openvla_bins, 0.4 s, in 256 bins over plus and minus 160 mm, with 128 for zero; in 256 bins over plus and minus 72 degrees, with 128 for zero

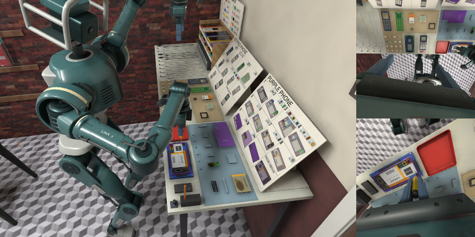R 12 56 978, 2 76 65, 12 -65 75, 13. L 10 -385 1025, 2 76 65, -11 65 -75, 110. Base. Camera 776, -2 -76 -65

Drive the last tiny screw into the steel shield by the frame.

128 131 131 128 128 128 0 128 128 128 128 128 128 255 128 128 128
